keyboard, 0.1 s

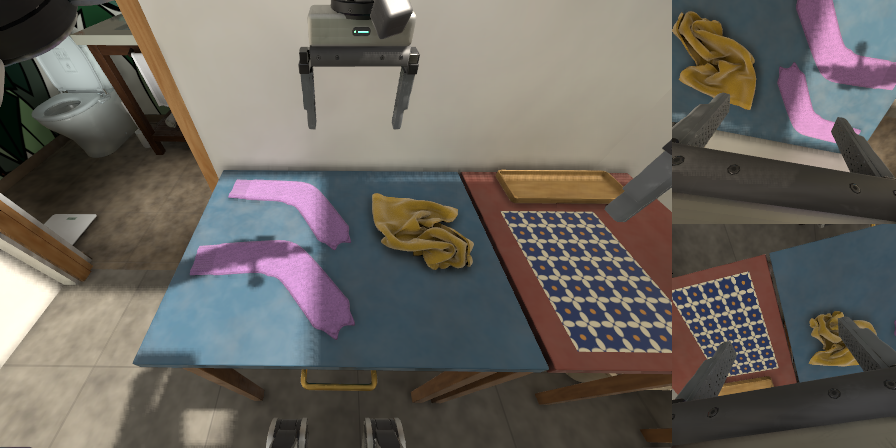R 357 190 182, 0 100 0, -100 0 0, 110. L 27 180 348, 0 100 0, -100 0 0, 110. Base. Head 0 50. Camera 622, 0 77 64, 100 0 0

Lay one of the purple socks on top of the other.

L> a9 f3 i1 q4
